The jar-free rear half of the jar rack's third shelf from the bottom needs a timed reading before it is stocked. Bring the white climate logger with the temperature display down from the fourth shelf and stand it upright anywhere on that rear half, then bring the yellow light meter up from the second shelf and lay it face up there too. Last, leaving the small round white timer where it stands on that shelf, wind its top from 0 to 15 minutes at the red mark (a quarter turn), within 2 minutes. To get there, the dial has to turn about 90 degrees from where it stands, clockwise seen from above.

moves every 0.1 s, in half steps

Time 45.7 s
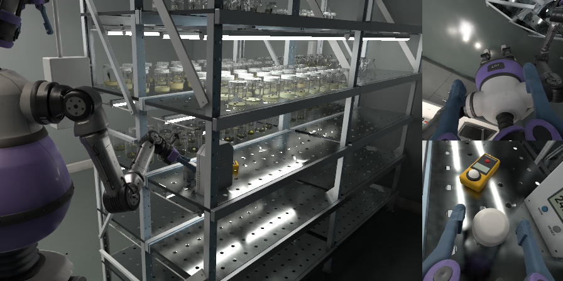C517 R484635604576558530536500407090e430629513 L344502575500600500600500500100e276476546

R479494489500498500500
R457490479499496497500
R434490471501492494500
R417492464500490491500
R412488462500490491500
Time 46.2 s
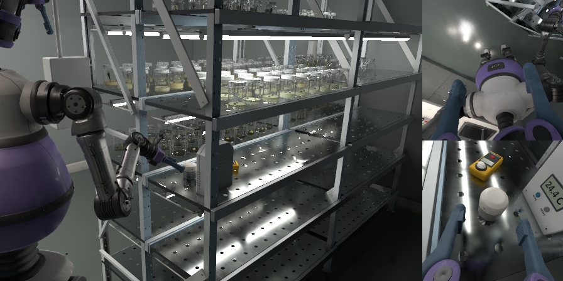C517 R468632597576555534542498409090e425630504 L344502575500600500600500500100e276476546

R417482466500492491500e463504460
R432476475
R455476483499498497500
R479486493
hold
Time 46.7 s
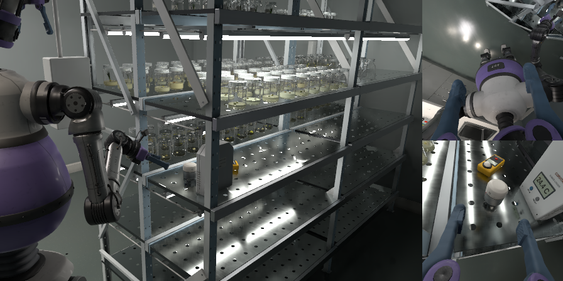C517 R455627592577552537545496411090e419631498 L344502575500600500600500500100e276476546

hold
R500502500
hold
hold
R500500500
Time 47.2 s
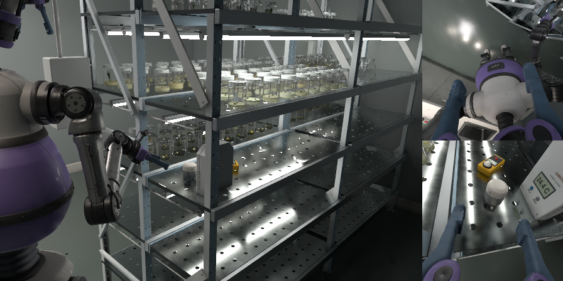C517 R455628592577552537545496411090e419631498 L344502575500600500600500500100e276476546

hold
hold
hold
hold
hold
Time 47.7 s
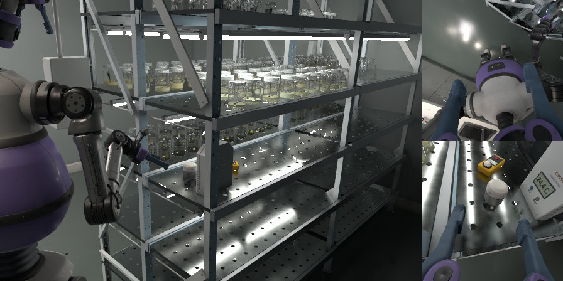C517 R455628592577552537545496411090e419631498 L344502575500600500600500500100e276476546

hold
hold
hold
hold
hold
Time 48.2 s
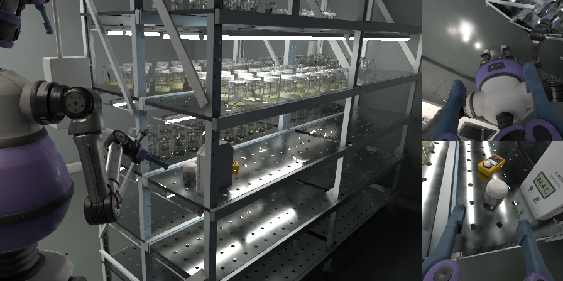C517 R455628592577552537545496411090e419631498 L344502575500600500600500500100e276476546

done
